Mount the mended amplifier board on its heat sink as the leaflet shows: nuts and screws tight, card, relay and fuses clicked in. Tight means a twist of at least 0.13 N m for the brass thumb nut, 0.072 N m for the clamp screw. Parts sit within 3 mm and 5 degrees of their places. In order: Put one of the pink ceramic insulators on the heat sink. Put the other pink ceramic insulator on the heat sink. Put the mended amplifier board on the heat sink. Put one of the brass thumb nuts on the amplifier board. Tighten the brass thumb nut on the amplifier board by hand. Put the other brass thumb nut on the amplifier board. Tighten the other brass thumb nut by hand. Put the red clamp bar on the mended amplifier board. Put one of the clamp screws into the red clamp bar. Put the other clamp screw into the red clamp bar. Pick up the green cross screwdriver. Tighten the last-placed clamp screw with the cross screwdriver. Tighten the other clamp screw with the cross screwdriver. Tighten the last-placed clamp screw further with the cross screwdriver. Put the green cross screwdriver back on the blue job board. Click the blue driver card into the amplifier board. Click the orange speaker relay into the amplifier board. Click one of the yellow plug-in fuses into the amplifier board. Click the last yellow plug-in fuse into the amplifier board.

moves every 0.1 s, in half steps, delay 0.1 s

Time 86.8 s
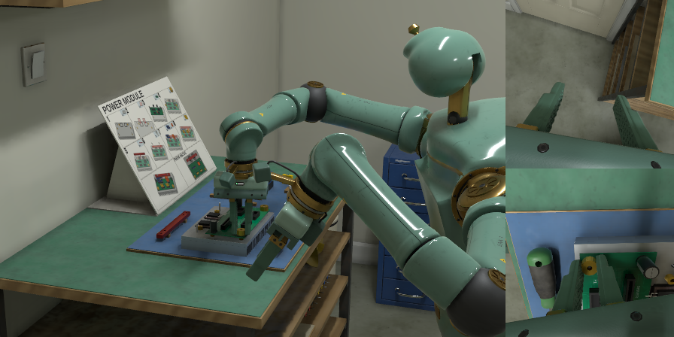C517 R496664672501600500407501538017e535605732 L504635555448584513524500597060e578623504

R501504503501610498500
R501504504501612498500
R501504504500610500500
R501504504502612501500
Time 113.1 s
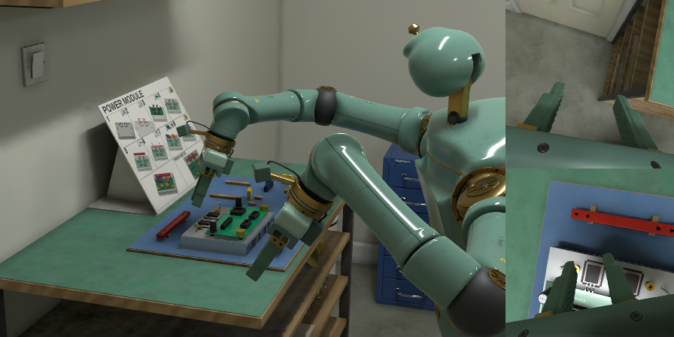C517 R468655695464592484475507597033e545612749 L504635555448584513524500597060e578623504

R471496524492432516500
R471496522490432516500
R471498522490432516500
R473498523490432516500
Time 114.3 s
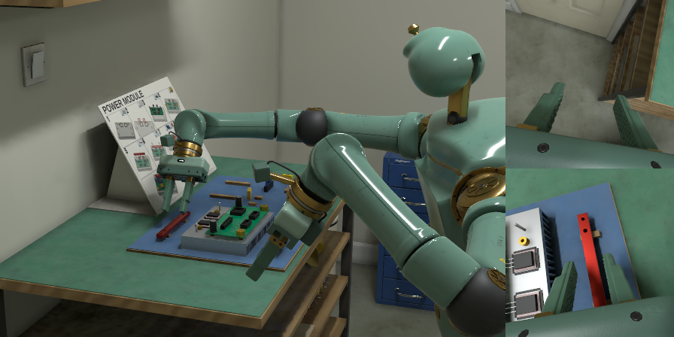C517 R456665705483580442405502530033e537621739 L504635555448584513524500597060e578623504

R500498500
hold
hold
hold
R499512496502500501500
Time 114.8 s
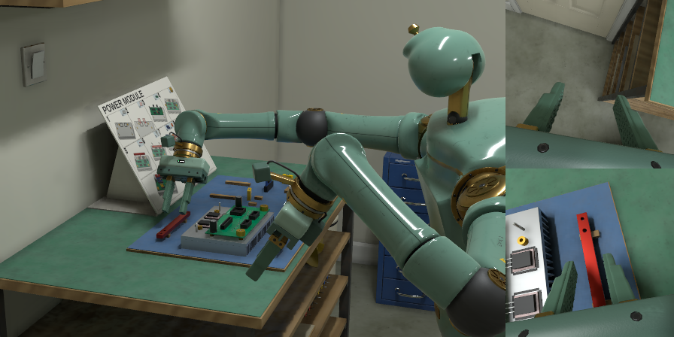C517 R455665705483580442404501530033e537621739 L504635555448584513524500597060e578623504

R499524491502498501500
R500530494
R501528498
R502516501
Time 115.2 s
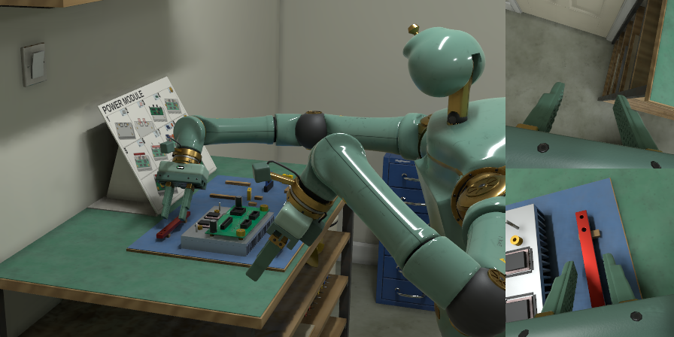C517 R455670704484580442404501529033e537624737 L503635555448584513524500597060e578623504

hold
hold
R502500501502500501476
hold
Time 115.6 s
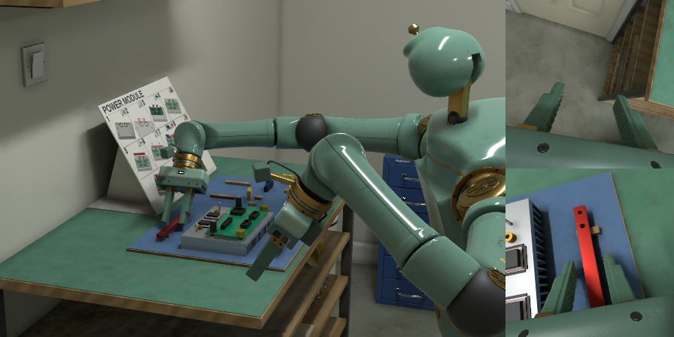C517 R455671704483580443404501529018e537624738 L504635555448584513524500597060e578623504

R500498500500500500500
hold
hold
hold
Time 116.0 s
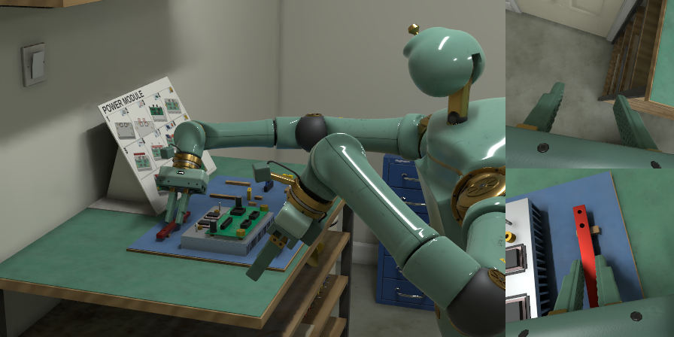C517 R455671704483580443404501529015e537624737 L503635555448584513524500597060e578623504

R504482499
R509464497
R537450491
R565446484
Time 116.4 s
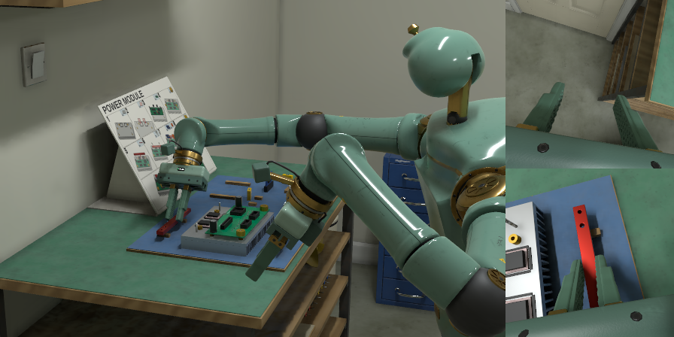C517 R456667703483580443404500529015e540622742 L503635555448584513524500597060e578623504

R582448481498500499500
R583456479
R565480484
R539500490
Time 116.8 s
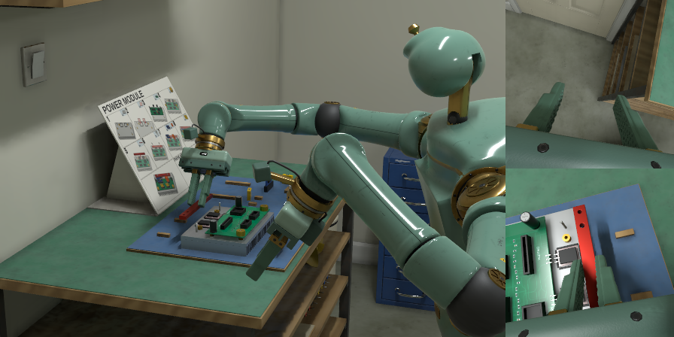C517 R473657700483580443404500529015e551620756 L504635555448584513524500597060e578623504

R518506496
hold
hold
hold
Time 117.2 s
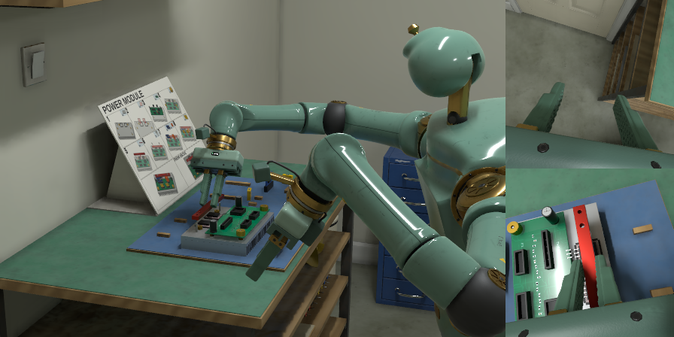C517 R476658699484580442404501529015e552620757 L504635555448584513524500597060e578623504

R501506498
R499512496503500499500
R499514496
R501510498
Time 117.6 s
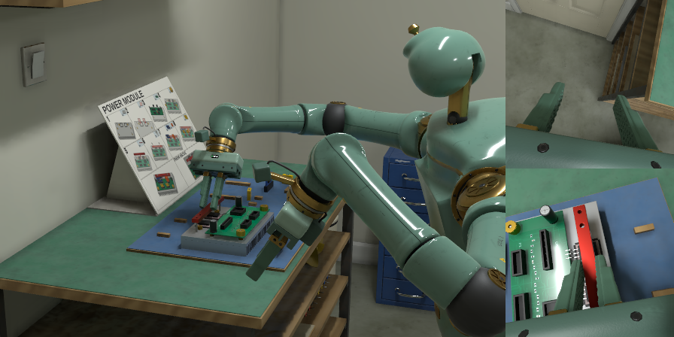C517 R476660698484581443404502529015e552621757 L503635555448584513524500597060e578623504

R502506501
hold
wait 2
R502504501
R502508501
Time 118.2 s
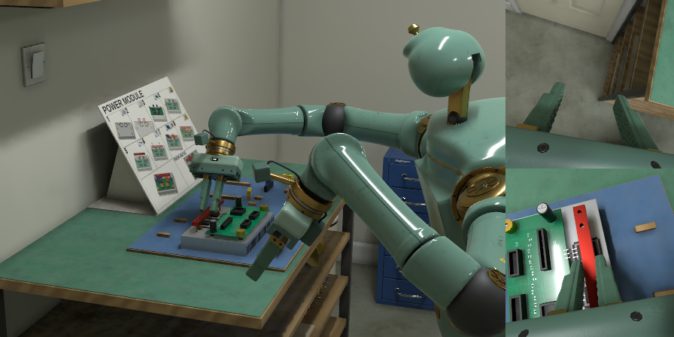C517 R476662698484581443404501529015e552622757 L504635555448584513524500597060e578623504

R502510501499500502500
R500508500
R500506500
hold
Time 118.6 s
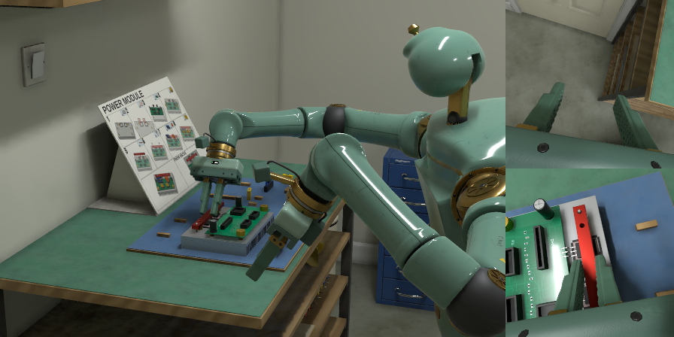C517 R476664698483580443404501529015e552623757 L504635555448584513524500597060e578623504

R502500501
hold
R502500501501500498510
R502500501501500498505
hold
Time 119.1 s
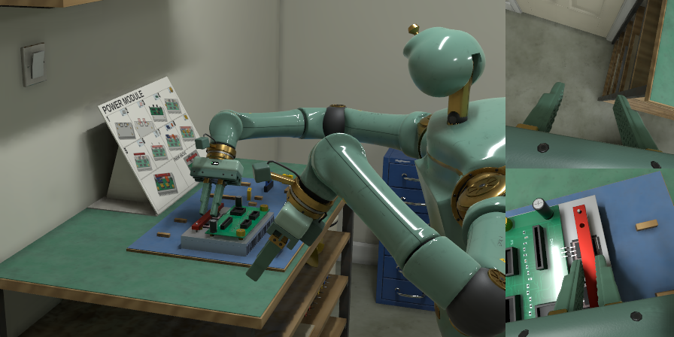C517 R476664698484580443404502529020e552623757 L504635555448584513524500597060e578623504

hold
R500496500
R502480501
R503462503
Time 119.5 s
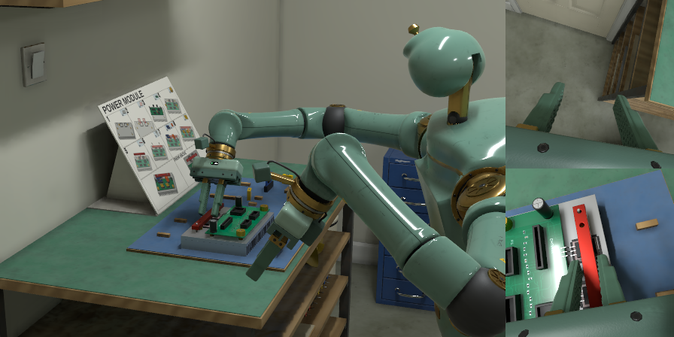C517 R476662698484581443404502529020e552622757 L503635555448584513524500597060e578623504

R510446514503506499500
R521442532506512496497
R537458559510522489500
R550480582514530484500
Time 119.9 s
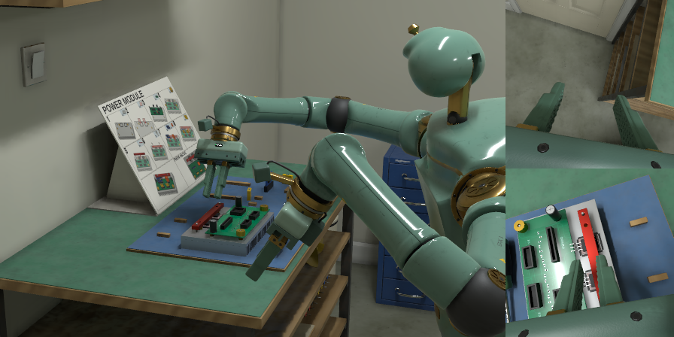C517 R481652708482585450409504541017e557617761 L504635555448584513524500597060e578623504

R559494596516534482500
R562500599516536482500
R562502599516536482500
R562504597517536480500
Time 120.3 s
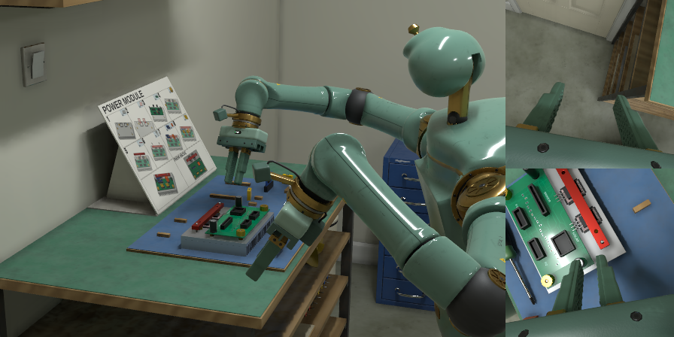C517 R492652726481591463421508561017e571614769 L504635555448584513524500597060e578623504

R564502599517536480500
R564502599516536482500
R564502599517534480500
R564502599517536480500
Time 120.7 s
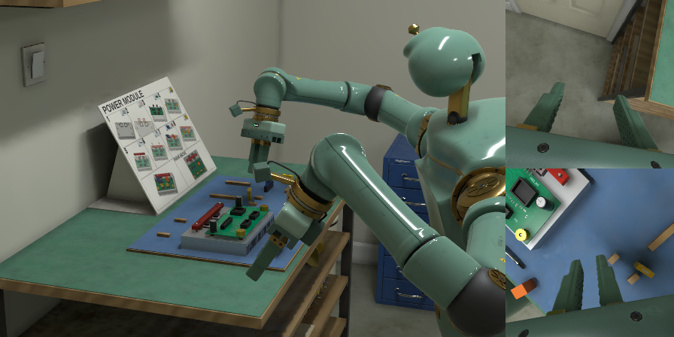C517 R505652747485597479441509580017e583614774 L504635555448584513524500597060e578623504

R564502598517536480500
R564504598517536480500
R561510594516534482500
R557520587514532484500
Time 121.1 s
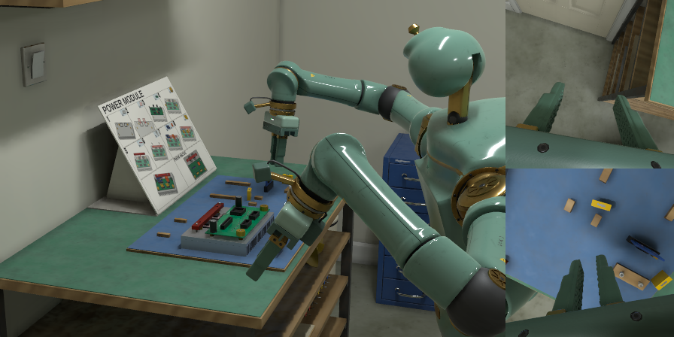C517 R520654769495600494468504595017e592614776 L504635555448584513524500597060e578623504

R543536565511524487500
R530550542508514490500
R514550520506506496500
R506542508503504499500
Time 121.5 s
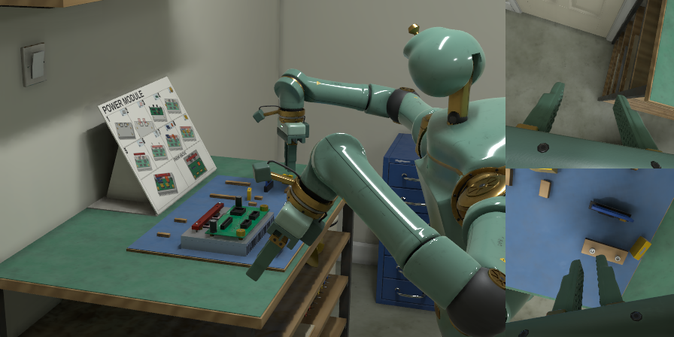C517 R525664777500600499477501597017e597616777 L504635555448584513524500597060e578623504

R501524503
R502508501
hold
hold
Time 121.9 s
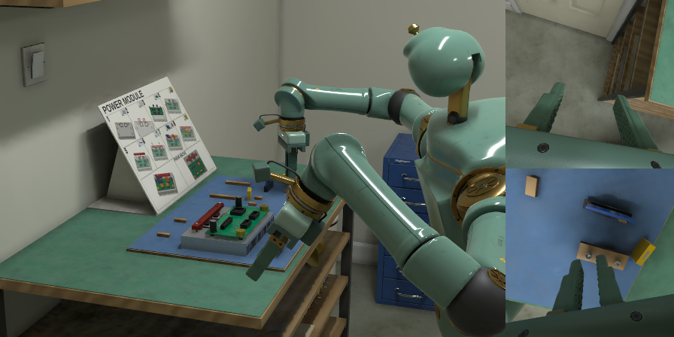C517 R525666777500600499478501598017e597617777 L504635555448584513524500597060e578623504

R498510499
R498522499501498498500
R498526499
R500522500
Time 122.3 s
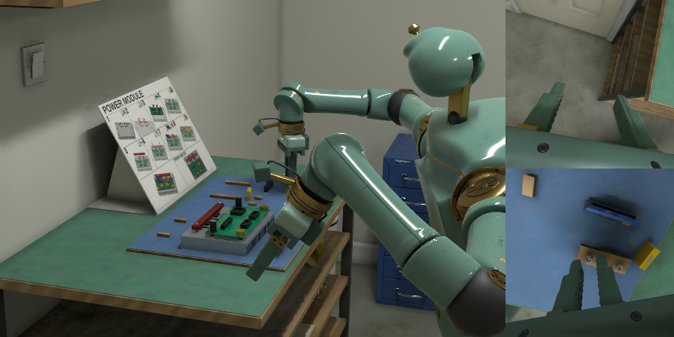C517 R525670777501600499477501597017e597617777 L504635555448584513524500597060e578623504

hold
hold
R501500498
R501500498500500500483
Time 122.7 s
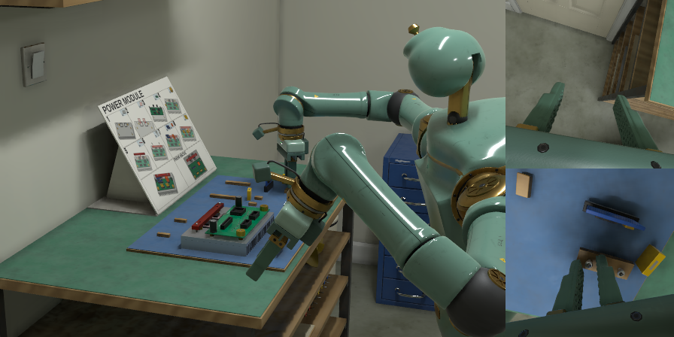C517 R525671777501600499477501597017e597617777 L504635555448584513524500597060e578623504

hold
hold
hold
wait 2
R500480500
